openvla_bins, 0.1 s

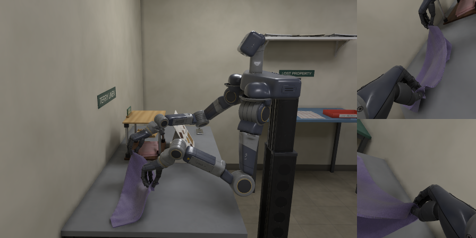R -252 186 1498, -32 93 17, -84 -20 -51, 0, tips 17 42 125, 21 59 125, 4 55 127, -12 50 122, -28 51 109. L -123 289 1213, -14 95 26, 86 25 -45, 3, tips 14 -33 126, 21 -51 126, 4 -51 127, -13 -47 121, -28 -49 109. Base. Camera 1508, 0 -97 -24

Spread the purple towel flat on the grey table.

128 114 126 129 122 133 0 128 128 128 128 128 128 128 128 128 128 128 128 128 128 128 119 113 123 128 131 138 0 128 128 128 128 128 128 128 128 128 128 128 128 128 128 128 128 128 128
